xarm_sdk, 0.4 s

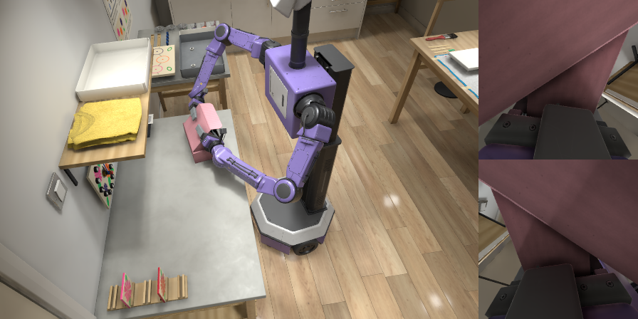R 457 -177 123, 12 99 -3, -72 7 -69, 63. L 454 -103 122, 17 -99 -3, 72 10 69, 64. Base. Camera 563 1034 1150, -15 -65 -74, -96 29 -6
right.set_servo_cartesian([457.1, -177.1, 122.7, -92.5, 46.3, -8.6])
right.set_gripper_position(569)
left.set_servo_cartesian([454.0, -103.3, 122.4, 92.4, 46.4, 11.4])
left.set_gripper_position(577)
base.move(0.0, 0.0, 0.0)

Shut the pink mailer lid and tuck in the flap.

right.set_servo_cartesian([457.1, -177.1, 122.8, -92.4, 46.3, -8.7])
right.set_gripper_position(568)
left.set_servo_cartesian([447.5, -87.8, 123.0, 92.5, 46.4, 12.0])
left.set_gripper_position(686)
base.move(-0.2, 0.0, 0.0)
